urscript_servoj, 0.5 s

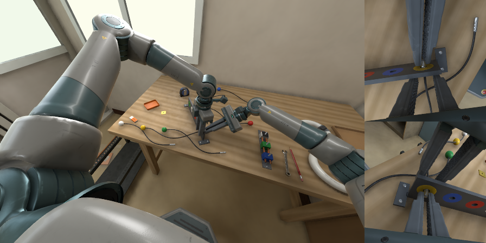R joints 70 23 -79 86 -64 64 -84, 566 82 46, -33 71 -62, 77 58 26, 7. L joints 109 27 -121 113 -81 64 26, 540 114 57, -1 0 -100, -80 -60 1, 30. Torso joints 631. Camera 130 33 557, 63 28 -72, 40 -92 0
servoj([1.2178, 0.4079, -1.3757, 1.5012, -1.1137, 1.1100, -1.4676]) # right
rq_move(240) # right
servoj([1.9094, 0.4653, -2.1085, 1.9656, -1.4136, 1.1144, 0.4587]) # left
rq_move(196) # left
set_torso([0.631])

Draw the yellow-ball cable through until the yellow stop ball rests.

servoj([1.2546, 0.4432, -1.3566, 1.3756, -1.1100, 1.2109, -1.5826]) # right
rq_move(255) # right
servoj([1.9250, 0.4777, -2.1020, 1.9766, -1.4006, 1.1257, 0.4532]) # left
